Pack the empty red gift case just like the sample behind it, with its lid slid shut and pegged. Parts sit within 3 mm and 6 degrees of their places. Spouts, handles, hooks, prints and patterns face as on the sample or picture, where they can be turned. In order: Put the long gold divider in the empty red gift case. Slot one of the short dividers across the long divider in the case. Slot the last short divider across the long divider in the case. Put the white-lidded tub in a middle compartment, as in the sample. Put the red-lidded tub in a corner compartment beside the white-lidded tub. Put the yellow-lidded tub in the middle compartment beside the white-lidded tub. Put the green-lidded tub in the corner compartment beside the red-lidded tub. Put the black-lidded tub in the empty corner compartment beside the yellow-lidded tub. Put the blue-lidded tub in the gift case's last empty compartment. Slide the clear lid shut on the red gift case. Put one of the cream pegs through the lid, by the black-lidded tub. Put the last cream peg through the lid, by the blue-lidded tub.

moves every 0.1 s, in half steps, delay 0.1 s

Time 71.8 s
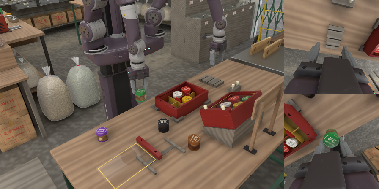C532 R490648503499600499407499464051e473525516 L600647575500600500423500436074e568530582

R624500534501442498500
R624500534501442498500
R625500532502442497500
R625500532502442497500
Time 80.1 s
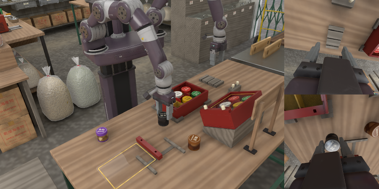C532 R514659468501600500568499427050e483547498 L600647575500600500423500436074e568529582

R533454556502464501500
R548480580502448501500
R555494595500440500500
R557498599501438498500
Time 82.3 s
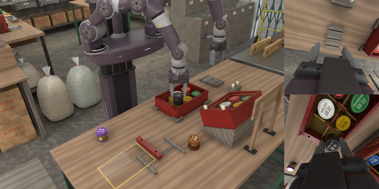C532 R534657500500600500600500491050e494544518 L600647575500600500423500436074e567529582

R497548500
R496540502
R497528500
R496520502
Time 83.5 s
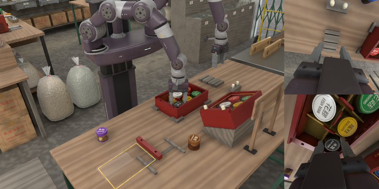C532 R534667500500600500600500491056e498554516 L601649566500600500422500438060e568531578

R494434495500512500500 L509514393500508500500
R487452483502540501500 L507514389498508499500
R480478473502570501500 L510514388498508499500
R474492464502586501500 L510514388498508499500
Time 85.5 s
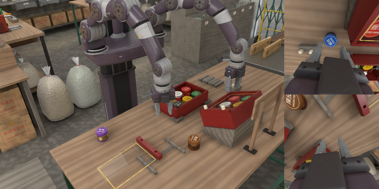C532 R513656463502600502400503491043e480546496 L607660517500600500414500448060e569554548

R474498464502590501500
R476498462502590501500
R476498462502592501500
R476498462503592502500
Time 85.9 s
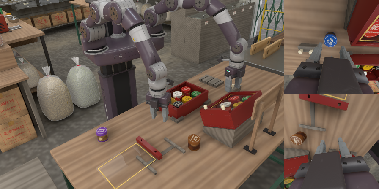C532 R508656455503600502417501556043e477548491 L607660517500600500414500448060e569554548

R476498462503590502500
R476500462502590501500
R476498462502590501500
R474498464503590502500
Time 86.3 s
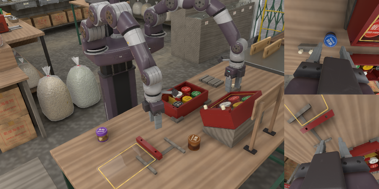C532 R503656446504600503472498596043e473550486 L607660517500600500414500448060e569554548

R476498462503592502500
R476500462503592502500
R476500462503590502500
R477504463503586502500
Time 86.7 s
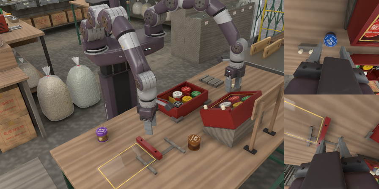C532 R498656438504600504539495592043e469553482 L607660517500600500414500448060e569554548

R478510469503578502500
R484518481502550501500
R493522492500522500500
R498516499
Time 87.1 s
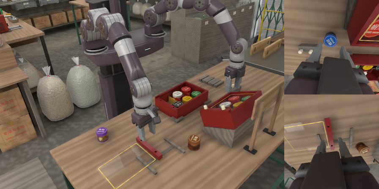C532 R494660432505600504577494564043e466558478 L607660517500600500414500448060e569554548

R499508502
hold
R496500502500500500500
hold
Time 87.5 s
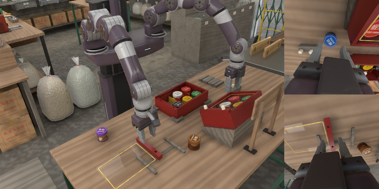C532 R494662432505600504577494563043e467561478 L607660517500600500414500448060e569554548

hold
R499498502
hold
R500498503
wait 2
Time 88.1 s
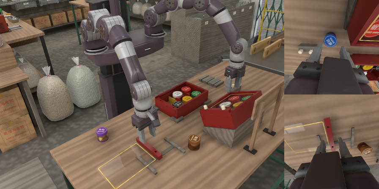C532 R494662432505600504578494563043e467561478 L607660517500600500414500448060e569554548

hold
L499510504500504500500
L502524507500506500500
L504534505500506500500
L502536504
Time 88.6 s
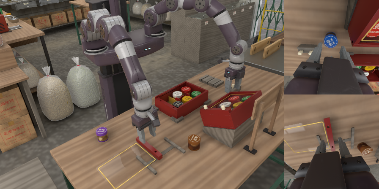C532 R494662432505600504578494563043e467561478 L607662518500600500413500450060e569556548

L499530504500502497500
L499520502
R498498503 L499512502
L499506502
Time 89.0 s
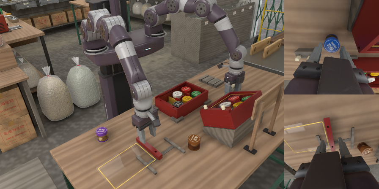C532 R494662432505600504578494563043e467561478 L608669518501600500412501452060e571561547

L499502502
hold
hold
L497498500500500500487
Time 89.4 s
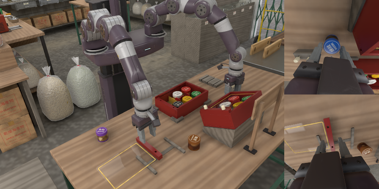C532 R494662432505600504578494563043e467561478 L608671518501600500412501452060e571562547

hold
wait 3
L499496502500500500496
hold
hold
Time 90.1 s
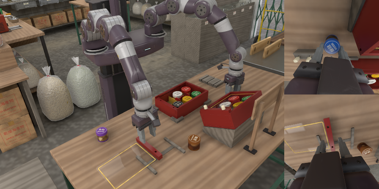C532 R494662432505600504578494563043e467561478 L608670518501600500412501452050e571562547

hold
L499482502
L499462502
L496430502
L493406500500504500500
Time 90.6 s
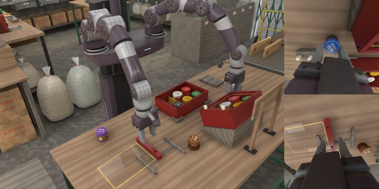C532 R494662432505600504578494563043e467561478 L608667518501600500412501452050e570559548

L474412498500518500500
L450434498499536502500
L418462497502558501500
L393484494502578501500
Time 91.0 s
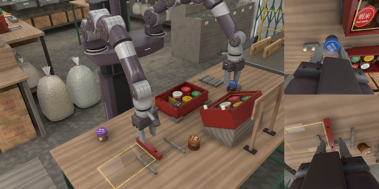C532 R494662432505600504578494563043e467561478 L603650518501600499406501465050e564544550

L379496493502588501500
L376498493500592500500
L375498495499592502500
L375498495500592503500
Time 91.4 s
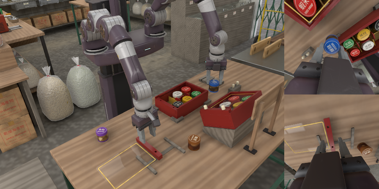C532 R494662432505600504578494563043e467561478 L579648516501600500403501526050e552535547

L375498495502592501500
L376498493500592500500
L376498493499592502500
L378498494500592503500
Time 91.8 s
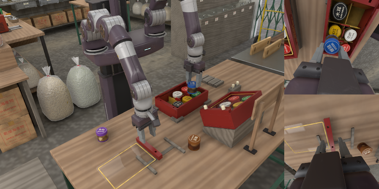C532 R494662432505600504578494563043e467561478 L552648514501600500442501581050e537530544

L389498496500582503500
L408500497499568502500
L441504499499544502500
L470510500499522502500
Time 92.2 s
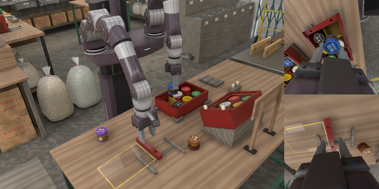C532 R494662432505600504578494563043e467561478 L529648513501600500498500600050e523528541

L490508500
L496504502499504502500
hold
L498500503500500500500
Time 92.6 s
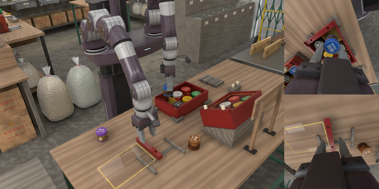C532 R494662432505600504578494563043e467561478 L525650512499600499509501600050e520529540

L499498502
hold
hold
hold
L500498503
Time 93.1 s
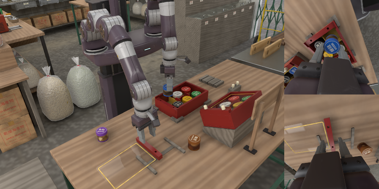C532 R494662432505600504578494563043e467561478 L525650512499600499509501600050e520530540

L502498504
hold
hold
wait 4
L500510500
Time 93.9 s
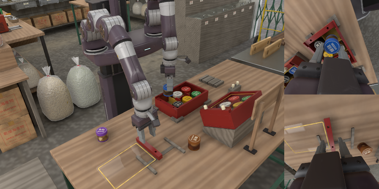C532 R494662432505600504578494563043e467561478 L525650512499600499509501600050e521529540

L500522500
L502536501
L500546503
L499550504
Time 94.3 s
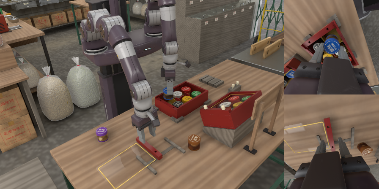C532 R494662432505600504578494563043e467561478 L525656512499600500509500600050e521533537

L500548503
L500538503
L500526503
L500518503
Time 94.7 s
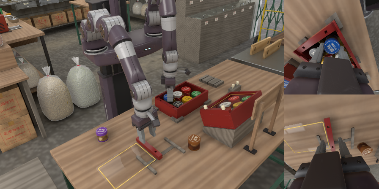C532 R494662432505600504578494563043e467561478 L525666512499600500509501600050e522542532

L500514503
hold
L499500502
hold
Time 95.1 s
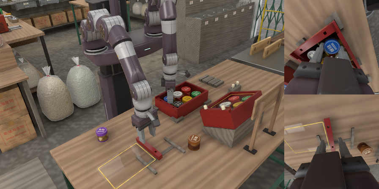C532 R494662432505600504578494563043e467561478 L525669512499600499509501600050e522545531

hold
R500508500 L500498503501500498510
R501518498 L500496503501500498507
R500530497 L499484502
R500536497 L499468502
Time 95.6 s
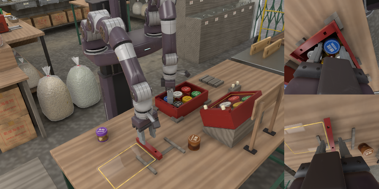C532 R494664431505600504578494563043e467563477 L525669512500600500509500600057e522545531

R501534498497502500500 L502450504500498500500
R502530501 L509438504500492500500
R499522504 L532454511499478502500
R500514503 L557478520502460501500
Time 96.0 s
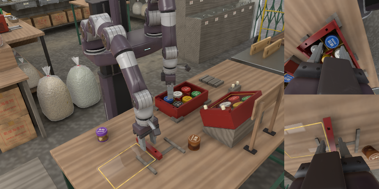C532 R494672431504600504578494562043e468570476 L526659512500600500506500600057e522536536

R502508501 L587492527502440501500
R502504501500500500460 L608498532500426500475
R500502503500500500460 L614500537500420500500
R499498504500500500460 L616500538501418498500
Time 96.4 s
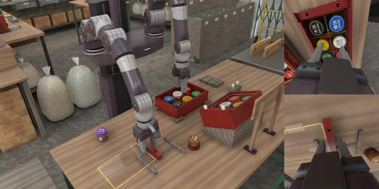C532 R495674431505600504578494562042e468572476 L543656517499600499466500594040e534534541

R498498503500500500481 L617498536501418498500
R499498502 L617500536501418498500
L619500538501418498500
L619500538501418498500
